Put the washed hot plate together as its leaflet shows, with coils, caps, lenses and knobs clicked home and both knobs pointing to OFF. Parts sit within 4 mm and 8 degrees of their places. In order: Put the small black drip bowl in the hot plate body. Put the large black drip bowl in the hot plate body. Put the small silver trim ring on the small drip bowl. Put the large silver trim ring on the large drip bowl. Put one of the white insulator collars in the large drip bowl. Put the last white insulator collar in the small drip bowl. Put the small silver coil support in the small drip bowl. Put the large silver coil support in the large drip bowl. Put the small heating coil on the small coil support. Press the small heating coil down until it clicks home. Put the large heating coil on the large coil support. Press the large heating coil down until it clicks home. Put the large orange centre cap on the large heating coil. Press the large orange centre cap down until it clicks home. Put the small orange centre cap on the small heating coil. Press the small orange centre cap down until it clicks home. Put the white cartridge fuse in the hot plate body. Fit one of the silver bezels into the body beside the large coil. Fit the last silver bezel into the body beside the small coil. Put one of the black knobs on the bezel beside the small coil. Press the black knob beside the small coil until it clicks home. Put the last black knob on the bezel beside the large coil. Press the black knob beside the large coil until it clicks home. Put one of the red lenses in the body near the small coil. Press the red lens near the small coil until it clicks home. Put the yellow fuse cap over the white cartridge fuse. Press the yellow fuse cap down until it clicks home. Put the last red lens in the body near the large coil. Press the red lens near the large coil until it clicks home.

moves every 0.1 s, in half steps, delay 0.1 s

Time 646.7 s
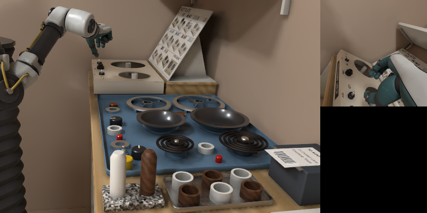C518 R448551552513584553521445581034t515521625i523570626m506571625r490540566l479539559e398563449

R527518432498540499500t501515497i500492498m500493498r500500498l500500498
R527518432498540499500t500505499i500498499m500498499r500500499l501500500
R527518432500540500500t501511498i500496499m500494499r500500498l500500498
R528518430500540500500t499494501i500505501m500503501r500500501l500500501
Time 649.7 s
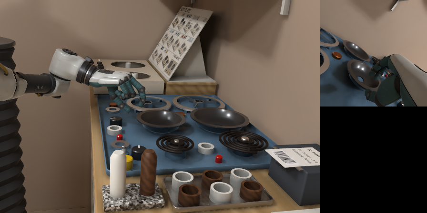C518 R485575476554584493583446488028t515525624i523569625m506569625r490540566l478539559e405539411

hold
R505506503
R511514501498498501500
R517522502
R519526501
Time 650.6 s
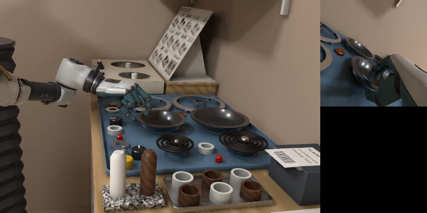C518 R490583476554584492583446489025t515527624i523567625m506567625r490540566l478539559e405542413

Rt500503500i500496500m500496500
Rt500503500i500496500m500496500
Ri500495500m500496500
Rt500503500i500495500m500496500
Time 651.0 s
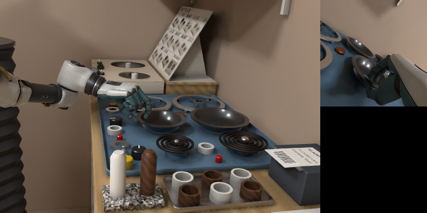C518 R491583475554584492583446489016t515531624i523562625m506562625r490540566l478539559e405542413

Rt500503500i500495500m500496500
Ri500495500m500496500
Rt500503500i500495500m500496500
Rt500503500i500495500m500496500
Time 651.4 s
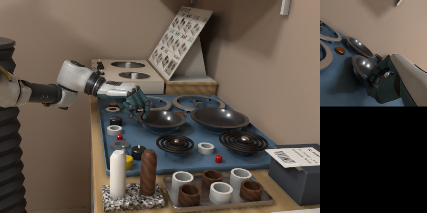C518 R491583475554584492583446489008t515534624i523556625m506557625r490540566l478539559e405542413

Rt500504500i500495500m500495500
Rt500499500i500499499m501500500
Rt501505498i499497498m500498498
Rt501511496i498495497m500496497r500500497l501500497
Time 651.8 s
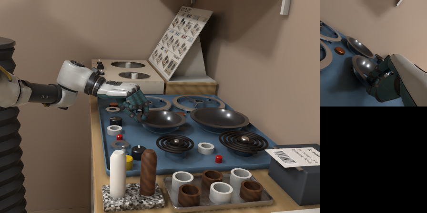C518 R491583475554584492583446489005t515534625i524553626m506554626r490540566l478539559e405542413

Rt501515495i498494498m499494497
Rt501512496i499494498r500500497
Rr500500497l501500498
Rt501510497i499493497l501500498
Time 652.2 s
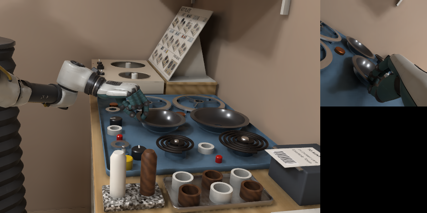C518 R491583475554584492583445489000t515538623i523553625m506554624r490540563l479539557e405542413

Rr500500497l500500498
Rr500500497l500500498
R499498504499500498500
R499492504498500494500r500501497l500501498
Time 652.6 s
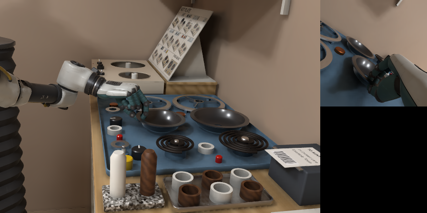C518 R491583475554583492583445489000t515537623i524552625m506553624r490540559l479539554e405542414

R497484503499500490500
R497476503498500486500
R497474503498500484500r499501499l500501499
R497472505497500482500
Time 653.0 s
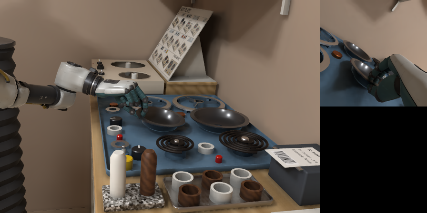C518 R490579475562578491578438489000t515538623i524552625m506553625r490541557l478541552e404543413

R497472503497500482500
R499468502496500487500r500502499l500501499
R499468502498500492500
R499468504499500496500
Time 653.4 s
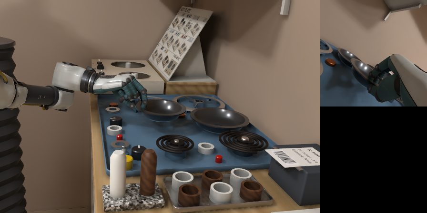C518 R490574475568572490572431490000t515538623i524552625m506553625r490543556l478542551e404542413

R499472504
R499482504
hold
hold
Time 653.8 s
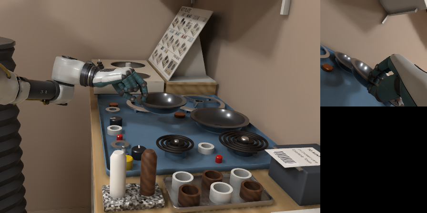C518 R490570476569572490571431490000t515538623i524552625m506553625r490543556l478542551e406540412

R497494513499498498500
R494492524499494498500
R488488539500486500500
R484486548500478500500
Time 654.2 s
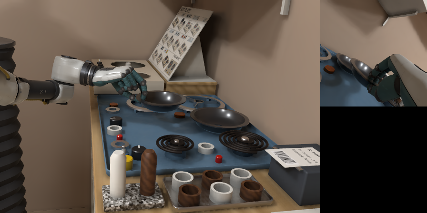C518 R489569479570572493571430494000t515538623i524552625m506553625r490543556l478542551e404542413

R481484557500472500500
R480484564500466500500
R480482570500464500500
R479480574500462500500
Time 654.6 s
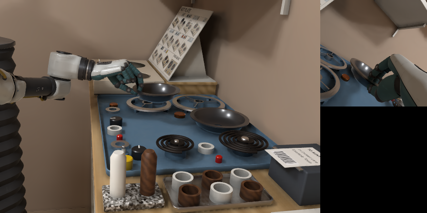C518 R485566492569572508571430509000t515538623i524552625m506553625r490543556l478542551e403542413

R480480576500462500500
R482480576500460500500
R484480577500460500500t500509497i499494498m500494497
R486480577500460500500
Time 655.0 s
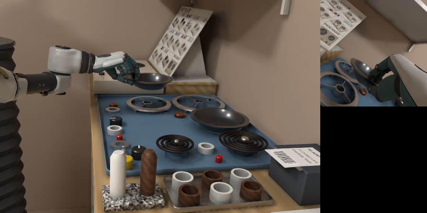C518 R481563507565572526566430528000t515538623i524552625m506553625r490543556l478542551e404543414

R486478578500462500500
R487480580500462500500
R489480580501462502500
R491482579499462502500
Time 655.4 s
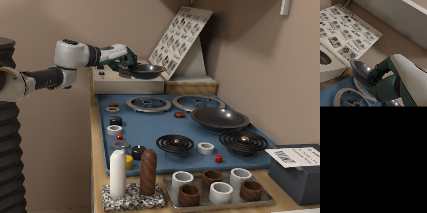C518 R478559523555572542557431544000t515538623i524552625m506553625r490543556l478542551e406547420

R492482577500464500500
R494484574500466500500
R493488572500466500500
R494490574500466500500
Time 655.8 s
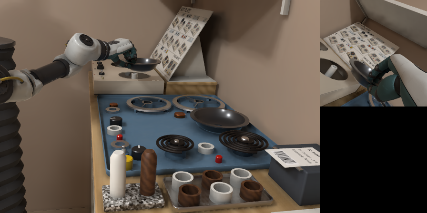C518 R477557538543572554545431557000t515538623i524552625m506553625r490543556l478542551e405555432

R494496576499466498500
R495502578499464498500
R496512574500466500500
R496522561498470501500
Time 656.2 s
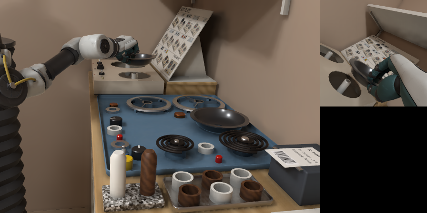C518 R475557553530572563530430565000t515538623i524552625m506553625r490543556l478542551e409559444

R497530542498478501500
R500534521500486500500
R500528506500492500500
R500514500
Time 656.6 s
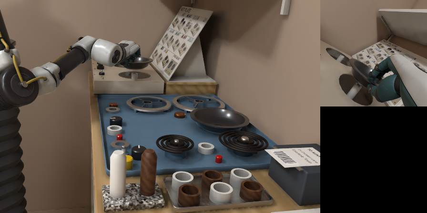C518 R475564559523572566522431569000t515538623i524552625m506553625r490543556l478542551e412559448

hold
hold
hold
hold
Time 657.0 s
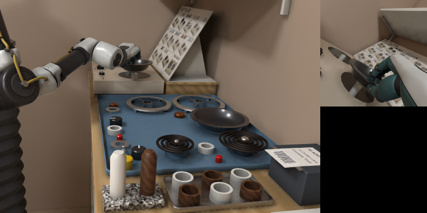C518 R475564559523572565522431569000t515538623i524552625m506553625r490543556l478542551e412559448

hold
R498498499
hold
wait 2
R499502504503500503500
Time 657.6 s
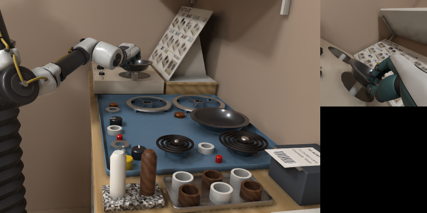C518 R475564558523572565522431569000t515538623i524552625m506553625r490543556l478542551e412559447

R500506506504500507500
R500510506
R499510502
R498510501
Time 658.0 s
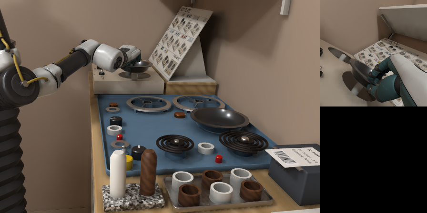C518 R475566559520572567524430568000t515538623i524552625m506553625r490543556l478542551e412559448

R498508501
R498508501
R499506502
R499506502496500501500
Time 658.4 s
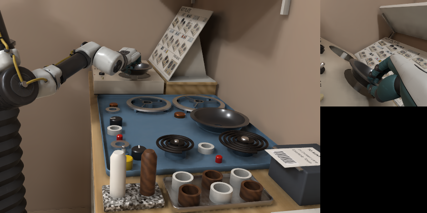C518 R475569559520572567524430568000t515538623i524552625m506553625r490543556l478542551e412559448

R499504504490500503500
R498504509483500505500
R501502512477500508500
R500504508483500507500
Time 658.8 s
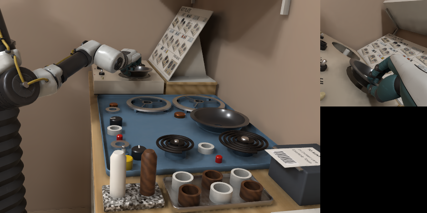C518 R475570560518579559526439574000t515538623i524552625m506553625r490543556l478542551e412560453

R499506504
hold
hold
hold
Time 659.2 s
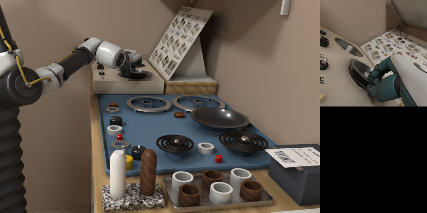C518 R475572560517581556527441576000t515538623i524552625m506553625r490543556l478542551e412561454

R499496502t501505499i499497499m500497499
R499496504t501500500i500499500m500499500
R499494504t500498500i500502500m500502500
R499492502t499500500i500500499m500500499
R498492501t500499500i500502500m500502500
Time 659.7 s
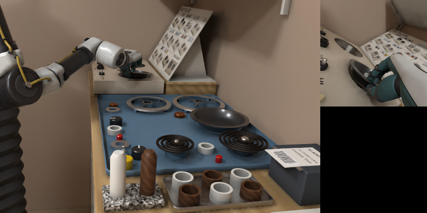C518 R475571561517581556527441576003t515535624i524553625m507555625r490543556l478542551e412561455

R497492497t500497500i500504500m500504500
R496494495t500491500i500512500m500511500r500498504l500498503
R495494491t500491500m500509500r500499504l500499503
R495494489r500498507l501498506
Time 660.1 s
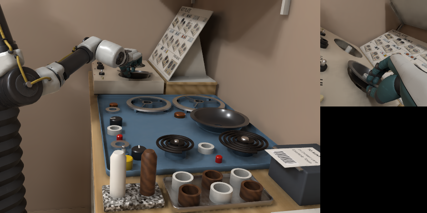C518 R475570560517581556527441576016t515530624i524560625m507562625r490542558l478541552e413560453

R492494486r500500504l501499503
R492490486r500500503
R494482485t500498501i499504501m500504501r500500502l500500502
R498472486500502500500t500499501r500500502
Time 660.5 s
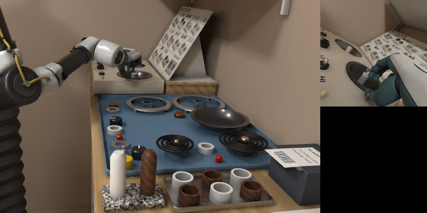C518 R474569557517581556527441576025t515526624i524565625m507565625r490541563l478540556e413559449

R504466484498506501500m500503500r500500502
R520466466498516501500i500501500l500500502
R534474443498528499500r500499501
R542488426498534499500r500499501l501500501
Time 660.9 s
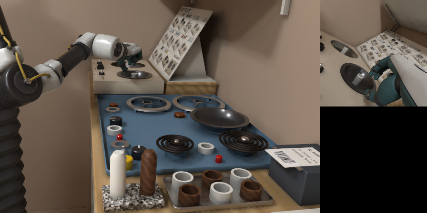C518 R477563551521581554533442575029t515525625i523569626m507569625r490541565l478540559e417555441

R544498419498538501500
R546504419498538501500
R547508421498538499500
R547510423498538499500l500499500
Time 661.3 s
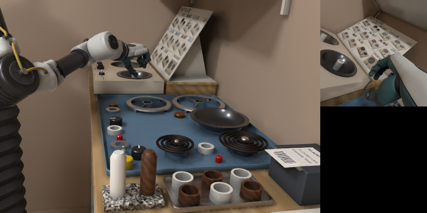C518 R488563533535582545553443563029t515525625i524569626m507569625r490540566l479540559e420546427

R547510421498540501500
R548508420498540501500
R549508422500540500500
R550508424500538500500
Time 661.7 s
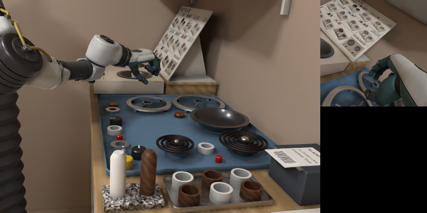C518 R498565518544583535566444550029t515525625i524569626m507569625r490540566l479539560e429531416

R547508423500538500500
R549508422498538501500
R549508422498540501500
R549510422499540502500
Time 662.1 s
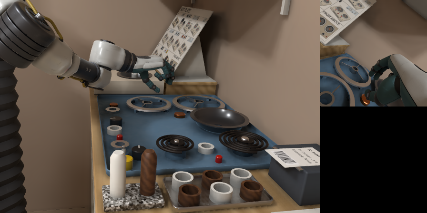C518 R508568502551583522577444531029t515525625i524569626m507569625r490540566l479539559e436518412

R550512424499538502500
R551516430498536501500
R549522439498534501500
R541526460498526501500
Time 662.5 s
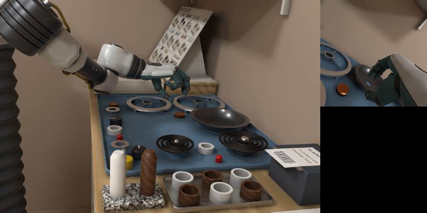C518 R519571486554584508583445511029t515525625i524569626m507569625r490540566l479539559e435520413

R528524480498516501500
R513516496
hold
hold
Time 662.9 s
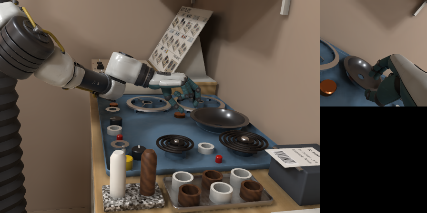C518 R524575482554584502584446503029t515525625i524569626m507569625r490540566l479539559e431529417

hold
hold
R504506501
R511514501
R518524503
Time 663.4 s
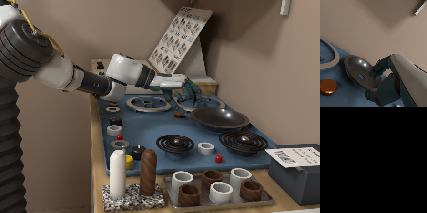C518 R525577481554584502584446503029t515525625i524569626m507569625r490540566l479539559e431531418

R520526505
R516526504
R511518503t500506500i500494500m500495500
R507512502
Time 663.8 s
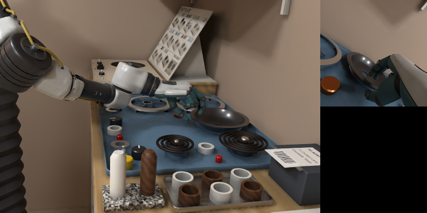C518 R529582482554584502584446503027t515526625i524568626m507568625r490540566l479539559e428538423

R504504501t500506500i500494500m500495500
Rt500505500i500494500m500495500
Rt500505500i500494500m500495500
Rt500505500i500493500m500495500
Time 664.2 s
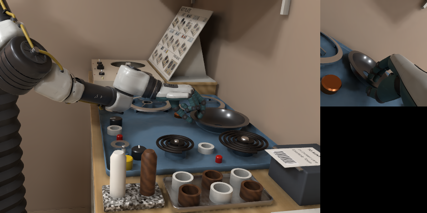C518 R530583482555584502584445503010t515534625i524559626m507560625r490540566l479539559e428539424

R499498502t500506500i500493500m500495500
Rt500506499i500493499m500495500
Rt500502499i500497499m500495500
Rt500500499m500495500
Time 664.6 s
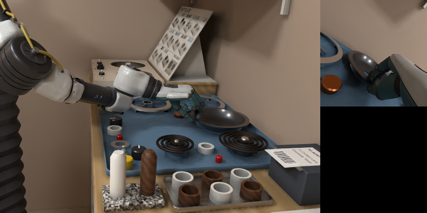C518 R530583482555584502584445503003t515537625i524555626m507555626r490540566l479539559e428539424

Rt500506498i499496498m499499499
Rt501515496i498493498m499497498r500500498l500501498
Rt502522493i498490497m499494496r500500497l501500497
Rt503521492i497488496m499492495r500500497l501500497
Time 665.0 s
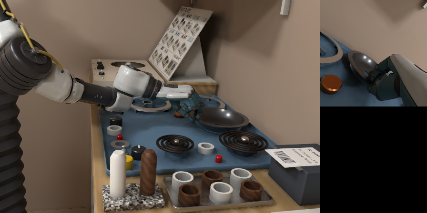C518 R530583482555584502584445503000t515540624i524554626m506555625r490540564l479539558e428539424

Rt502518493i497487495m499491495r500500497l501501497
Rr500500497l501500498
Rr500500497l500500498
Rr500500497l500500498
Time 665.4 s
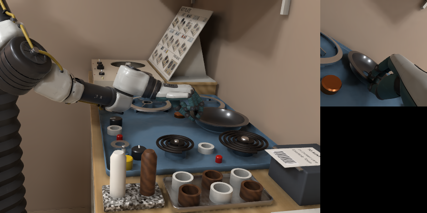C518 R530583482555584502583445503000t515541624i525554626m506554625r490540561l479539555e428539424

hold
R498494501499500498500r500501497l500501498
R498486501500500494500
R498480501501500489500
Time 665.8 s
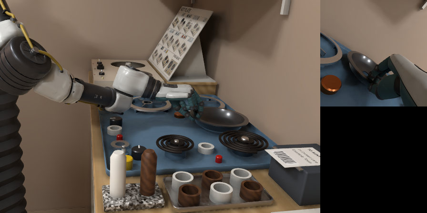C518 R530582482557582502582443503000t515541624i525553626m506554625r490541557l479540552e428539423

R499476502500500485500r499501499l500501499
R497474503500500484500
R497470503499500482500
R497468503500500484500t503517493r500502499l500501499
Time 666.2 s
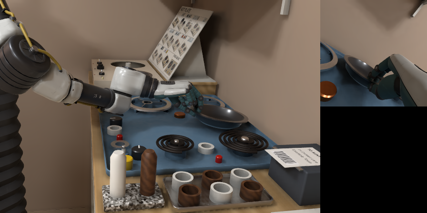C518 R530578482565576502576435503000t514541624i525552626m506555625r490541557l478541551e428538422

R497466503501500487500
R498466501
R498468501
R499476502
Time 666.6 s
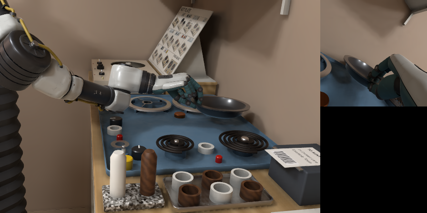C518 R530571482569572503572431502000t514541624i525552626m506555625r490543556l478542551e430534420

R499486502
hold
hold
hold
R491494511500498500500
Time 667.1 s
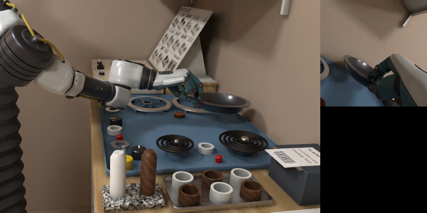C518 R530570482569572502572431502000t514541624i525552626m506555625r490543556l478542551e430533419

R481490520499494498500
R469486531499490498500
R461484538500486500500i496488495m500490495
R451480547500480500500
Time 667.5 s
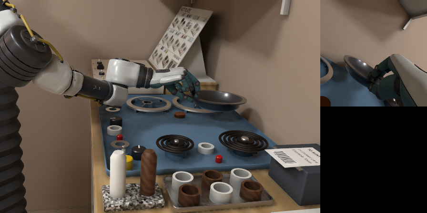C518 R524568487569572507572430507000t514541624i524552626m506555625r490543556l478542551e429532418

R443476555502476499500
R439474563502472499500
R435472566502470499500
R434472568500470500500
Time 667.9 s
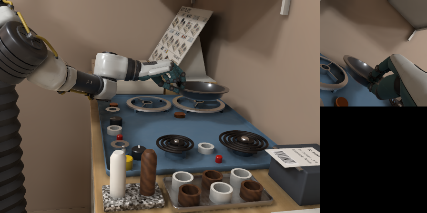C518 R514565497567572518570430517000t514541624i524552626m507554625r490543556l478542551e428530415

R436472570502470499500
R437472571502470499500
R441472572502470499500
R444470576500470500500
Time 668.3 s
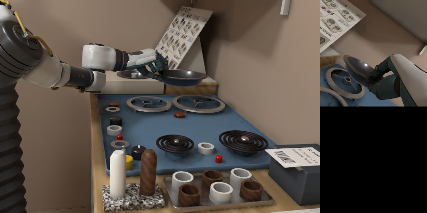C518 R501559511562571532565430531000t514541624i524552626m507554625r490543556l478542551e425533415

R447472579500470500500
R450472582502470501500
R453472584502470501500
R456470583502470499500
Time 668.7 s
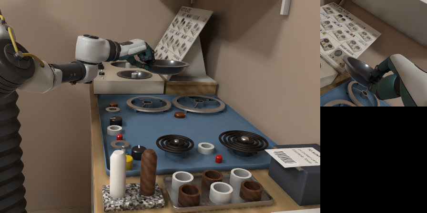C518 R490555526554572544558430543000t514541624i524552626m507554625r490543556l478542551e417546424

R460472582502472499500
R465472584500472500500t504516494
R467472590500470500500
R470470593500468500500
